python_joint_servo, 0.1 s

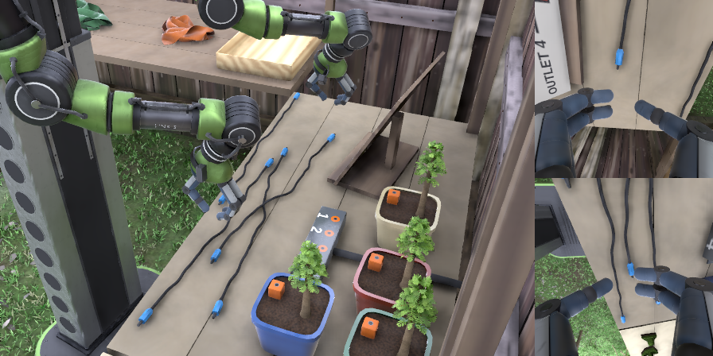R joints -38 6 75 16 -114 39, 352 0 87, 8 -12 -99, 99 7 7, 26, tips 0 -22 129, 12 21 131, -12 21 131. L joints 42 13 68 -27 -106 -37, 366 545 103, 6 12 -99, -100 -7 -7, 26, tips 0 22 130, 12 -21 131, -12 -21 131. Torso joints 834. Base. Camera 881 -685 831, -40 69 -60, 86 51 0
right.servo_j([-0.669, 0.104, 1.305, 0.273, -1.981, 0.680])
right.gripper.move(0.026)
right.move_thumb(0.000, -0.022, 0.129)
right.move_index(0.012, 0.021, 0.131)
right.move_middle(-0.012, 0.021, 0.131)
left.servo_j([0.727, 0.229, 1.189, -0.466, -1.856, -0.647])
left.gripper.move(0.026)
left.move_thumb(0.000, 0.022, 0.130)
left.move_index(0.012, -0.021, 0.131)
left.move_middle(-0.012, -0.021, 0.131)
torso.move(0.834)
base.move(0.000, 0.000, 0.000)

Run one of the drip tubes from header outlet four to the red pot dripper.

right.servo_j([-0.673, 0.103, 1.307, 0.274, -1.981, 0.685])
right.move_thumb(0.000, -0.023, 0.129)
left.servo_j([0.730, 0.230, 1.187, -0.465, -1.853, -0.650])
base.move(0.016, -0.025, -0.002)
